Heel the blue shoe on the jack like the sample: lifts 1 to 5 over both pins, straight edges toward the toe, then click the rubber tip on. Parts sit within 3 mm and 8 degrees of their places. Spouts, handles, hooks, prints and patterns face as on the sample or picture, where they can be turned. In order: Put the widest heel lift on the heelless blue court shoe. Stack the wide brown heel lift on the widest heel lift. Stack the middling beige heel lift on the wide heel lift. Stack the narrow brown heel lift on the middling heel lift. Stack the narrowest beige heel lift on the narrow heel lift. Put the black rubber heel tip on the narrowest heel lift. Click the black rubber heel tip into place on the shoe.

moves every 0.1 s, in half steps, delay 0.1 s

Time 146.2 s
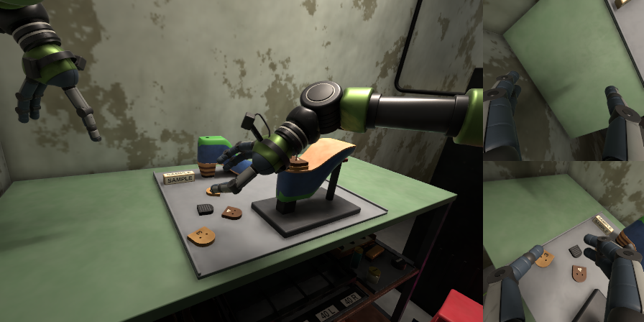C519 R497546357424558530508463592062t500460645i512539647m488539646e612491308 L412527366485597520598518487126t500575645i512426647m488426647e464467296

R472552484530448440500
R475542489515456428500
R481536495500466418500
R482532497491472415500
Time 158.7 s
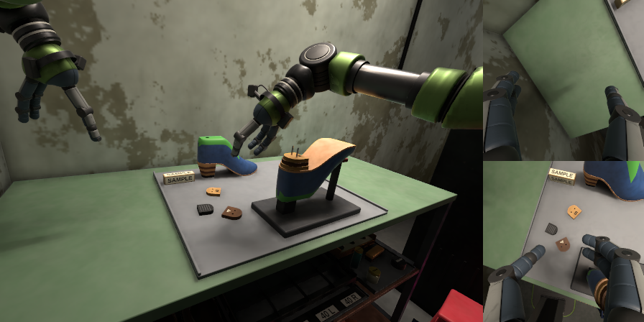C519 R509539380461588527560502580057t500463645i512536647m488537647e600493315 L413527366485597520598518487126t500575645i512426647m488426647e464467296

R478594502473460439500
R485592502471466443500
R491588501477476458500
R496580498484486473500
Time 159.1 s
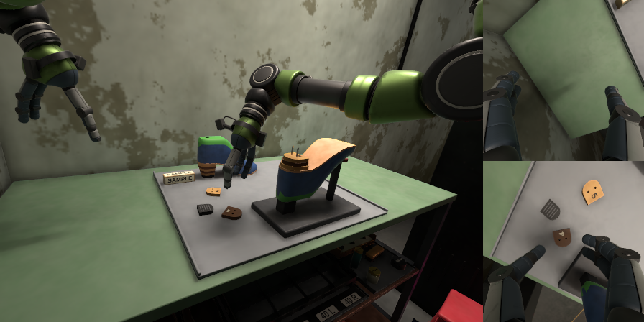C519 R504557380488599508538497593057t500463645i512536647m488537647e581491333 L412527367485597520598518487126t500575645i512426647m488426647e465467296

R501558497
R503536498
hold
R502506499500498500500
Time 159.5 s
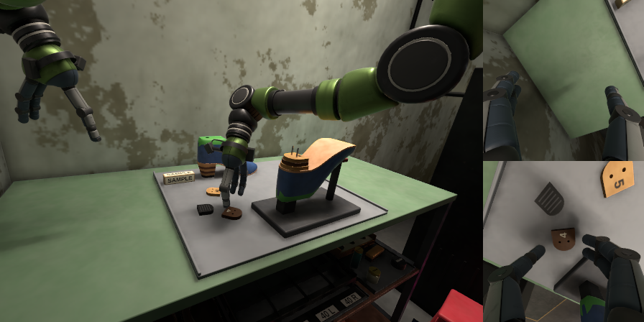C519 R504568380500600500532500595057t500463645i512536647m488537647e571488341 L412528366485597520598518487126t500575645i512426647m488426647e465468295

hold
hold
hold
hold
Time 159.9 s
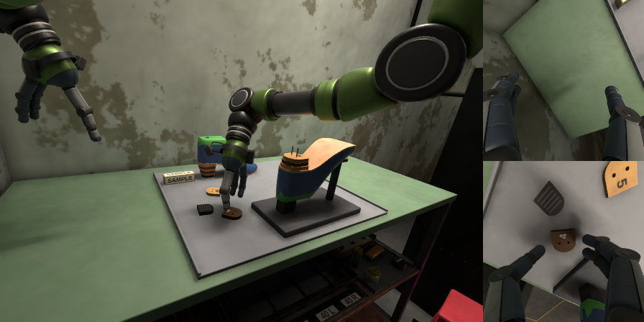C519 R504569380500600500531500595057t500463645i512536647m488537647e571488341 L412527366485597520598518487126t500575645i512426647m488426647e465468295

R502508499
R502518499
R500528500503498501500
R500532500
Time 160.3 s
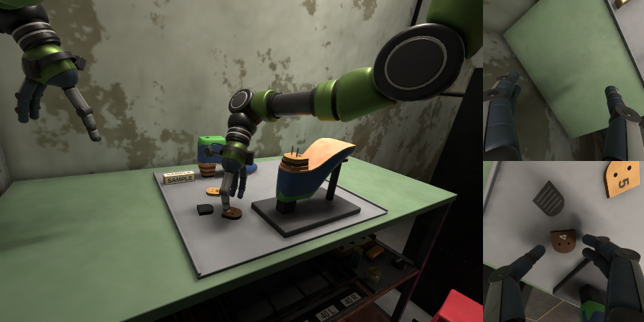C519 R504571380500600500531500595057t500463645i512536647m488537647e570487342 L412527366485597520598518487126t500575645i512426647m488426647e465468295

R499532498
R502528499500500500500
R502522499
R502516499
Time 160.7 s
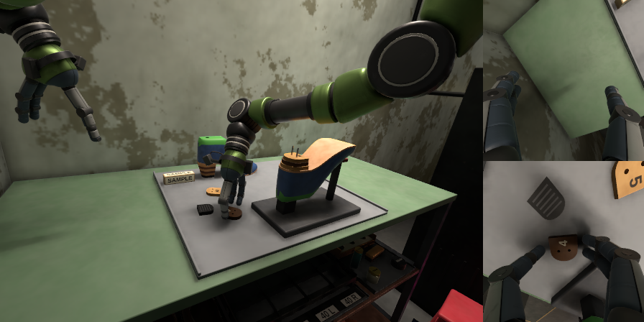C519 R503576380500600501530499595057t500463645i512536647m488537647e568486343 L412527366485597520598518487126t500575645i512426647m488426647e465468295

R502510499
hold
hold
Rt500508500i500492500m500492500
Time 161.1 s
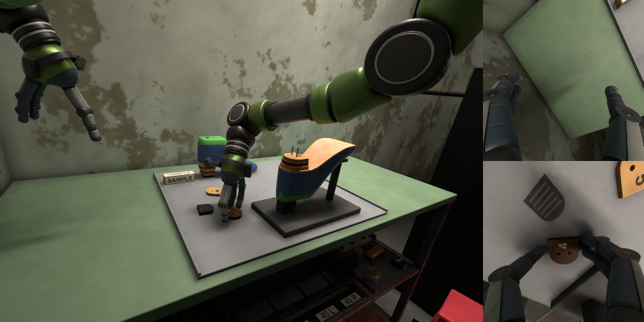C519 R503578380500600501530499595057t500463645i512536646m488537646e568486344 L413527366485597521598518487126t500575645i512426647m488426647e465467295

Rt500501500i500499500m500499500
Rt500505500i500496500m500496500
Rt500508499i500494499m500493499
Rt500510499i500493499m500492499
hold
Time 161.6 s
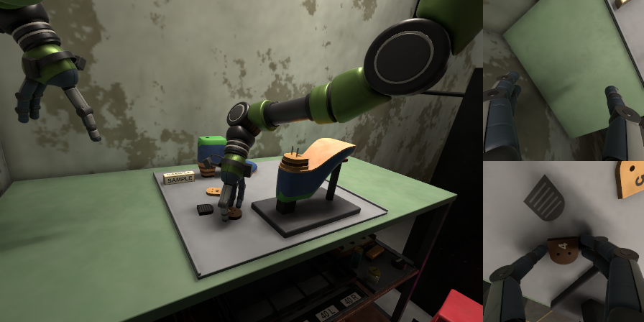C519 R503578380500600501530499595050t500466645i512533646m488534646e567486344 L412527366485597521598518487126t500575645i512426647m488426647e464467296

Rt500508499i500494500m500493500
Rt500508499i500495500
Rt500508499i500494500m500495500
Rt500508499i500494499m500495499
R503504498
R503496498m500495499
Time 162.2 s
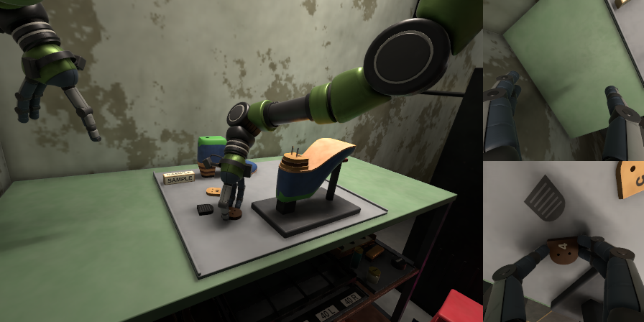C519 R503578380500600501530499595042t500470645i512529646m488529646e567486344 L412527366485597520598518487126t500575645i512426647m488426647e464467295

R503482498500498500500
R504452500502490503500
R506422499508478509500
R508416498514456515500
